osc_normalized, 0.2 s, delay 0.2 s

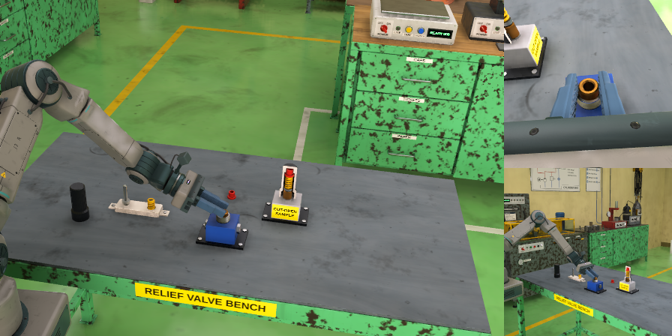R 509 -408 91, -9 -90 -42, -99 10 0, 23. Camera -742 -532 955, 86 4 -51, 7 -100 5

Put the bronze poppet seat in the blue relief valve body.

[-0.003, -0.005, 0.000, 0.005, -0.002, -0.003, 0.31]
